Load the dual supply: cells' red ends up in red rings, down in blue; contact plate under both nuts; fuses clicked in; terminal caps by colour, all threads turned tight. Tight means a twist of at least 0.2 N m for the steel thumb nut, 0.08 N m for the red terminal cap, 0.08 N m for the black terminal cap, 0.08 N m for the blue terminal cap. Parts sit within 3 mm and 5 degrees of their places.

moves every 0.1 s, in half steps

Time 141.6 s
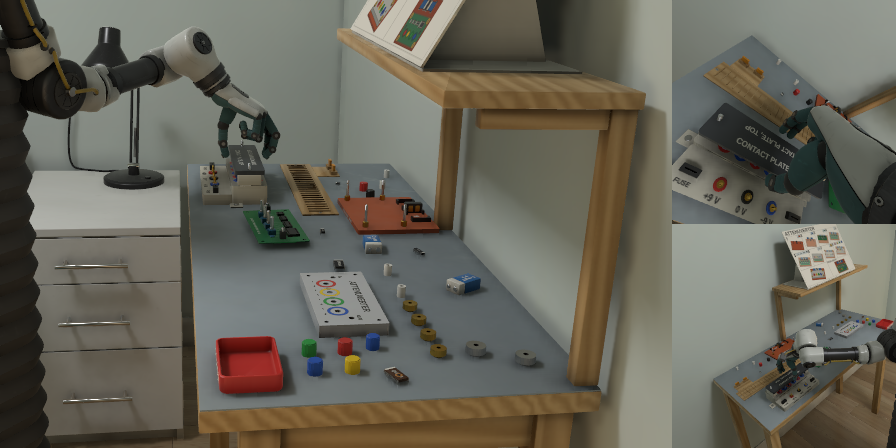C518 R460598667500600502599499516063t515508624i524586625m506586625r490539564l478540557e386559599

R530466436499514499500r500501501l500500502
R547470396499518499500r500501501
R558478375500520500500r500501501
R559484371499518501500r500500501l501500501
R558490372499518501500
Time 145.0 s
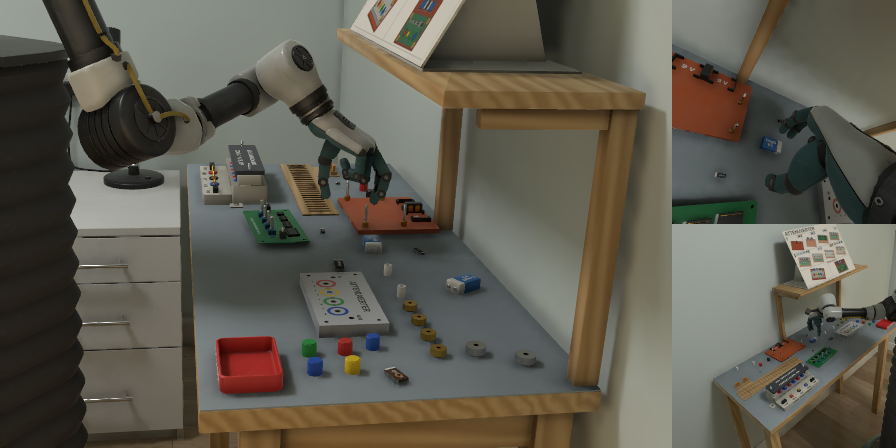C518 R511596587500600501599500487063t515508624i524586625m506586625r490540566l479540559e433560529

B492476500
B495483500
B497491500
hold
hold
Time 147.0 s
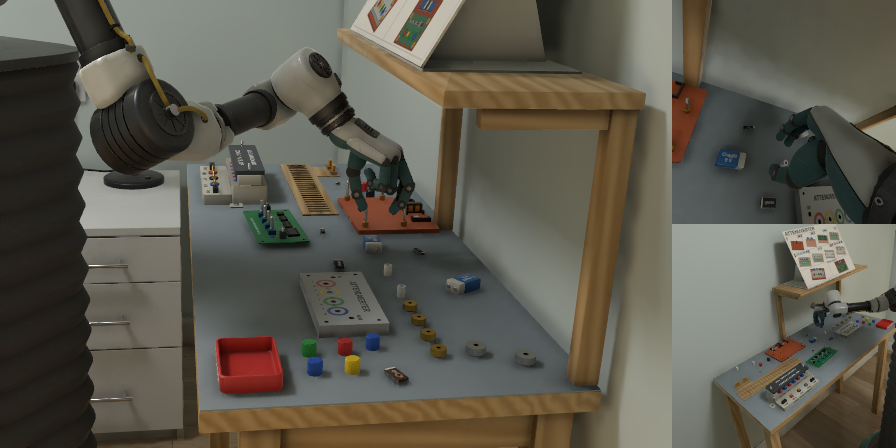C518 R520595571508600503597493478034t515521625i524571626m506570625r490540566l479540559e442556511

R553510382505528485500t501506499i499497499m500496499r500500499l500500499
R553514382506526486500t500502500i500498500m500499500r500501500l500499501
R552516381504524490500i500500501m500501500r500501500
R555516381503522494500i500501500r500500501
R557516381504520499500m500501500
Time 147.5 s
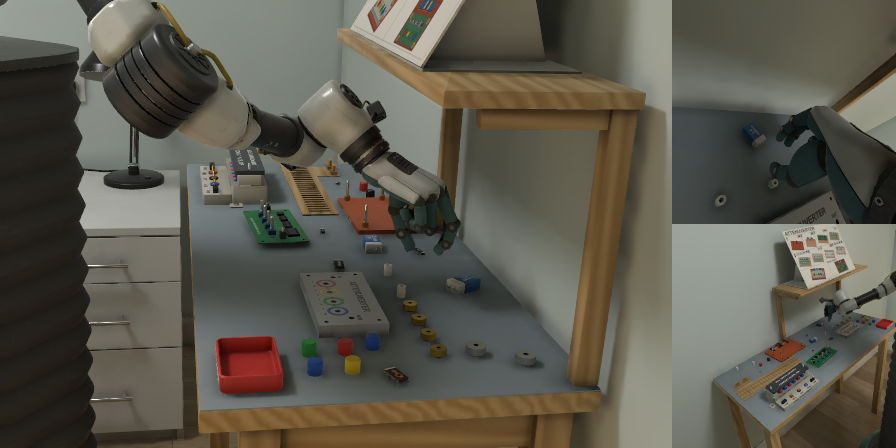C518 R537600537519598504588485455030t515524624i524569625m506570625r490540566l479539560e453538488

R557518381503520503500
R555518381501518507500
R556518379498516510500
R557518381497514514500
R557518384497514517500
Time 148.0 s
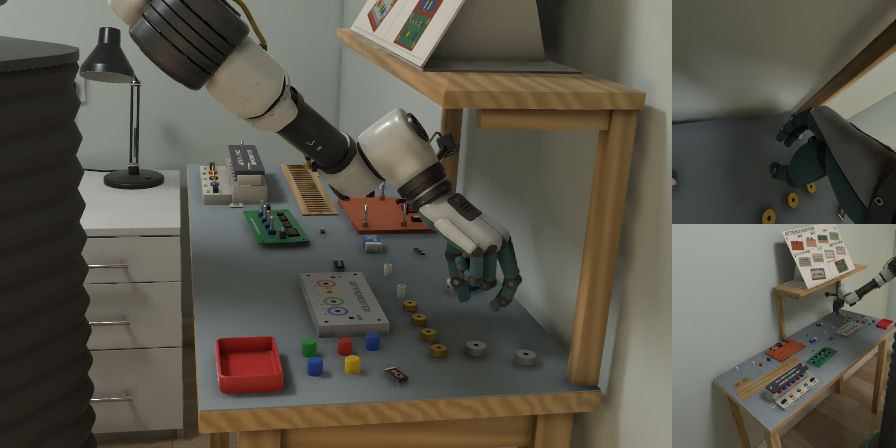C518 R552606505510599502581493442031t515524624i523570625m506570625r490540567l479539560e461523483

R549514401497512517500
R537510420497512517500
R521506449497510511500
R508504476497506506500
R499500493499504501500
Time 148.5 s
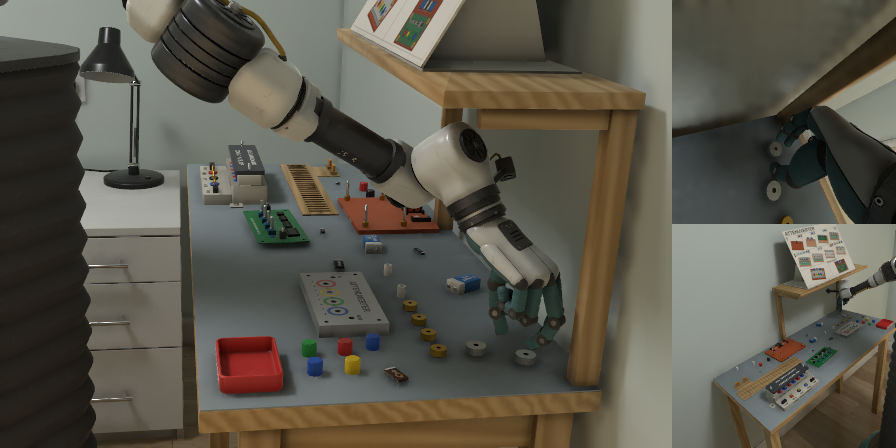C518 R559609489500600500576500436031t515524624i523570625m506570625r490540567l479539560e465528492

hold
hold
hold
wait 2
R496494504
hold
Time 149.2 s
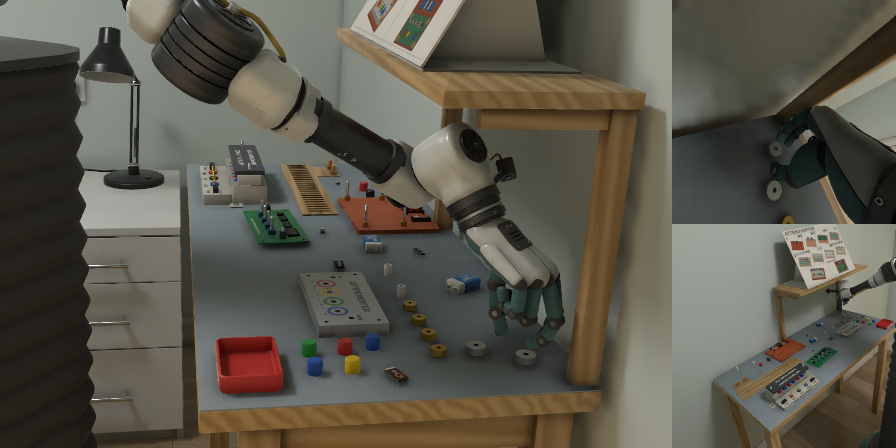C518 R559609489500600500576500435031t515524624i523570625m506570625r490540567l479539560e465529492

R494494503
hold
hold
R507500496
R514506489
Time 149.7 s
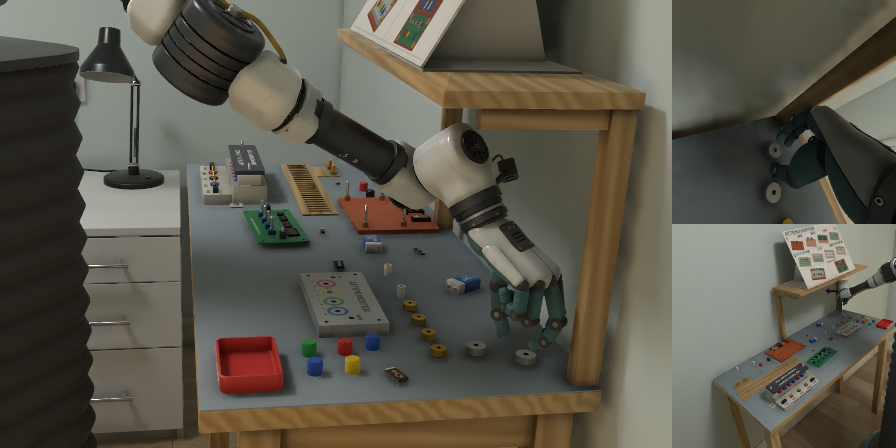C518 R560610488500600501576500435031t515524624i523570625m506570625r490540567l479539560e465529493

R510514493
R501516499
R496516501
R494510503
R494504503
